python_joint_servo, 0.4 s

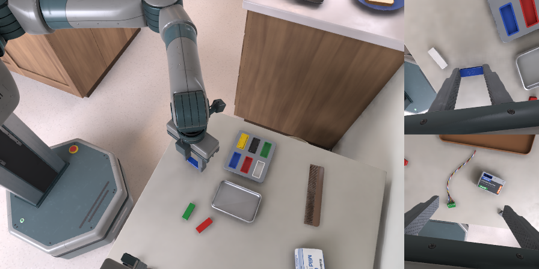R joints 98 32 -82 78 94 -104 47, 698 -225 159, 0 0 -100, 0 -100 0, 128. L joints 90 29 -88 88 90 -92 133, 668 148 31, 0 0 -100, 96 -28 0, 45. Torso joints 614. Camera 834 -151 791, -21 44 -87, 92 40 -1
right.servo_j([1.719, 0.562, -1.432, 1.361, 1.647, -1.807, 0.816])
right.gripper.move(0.128)
left.servo_j([1.575, 0.505, -1.538, 1.531, 1.571, -1.605, 2.315])
left.gripper.move(0.045)
torso.move(0.614)

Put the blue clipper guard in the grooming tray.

left.servo_j([1.610, 0.481, -1.542, 1.363, 1.588, -1.623, 1.650])
left.gripper.move(0.035)
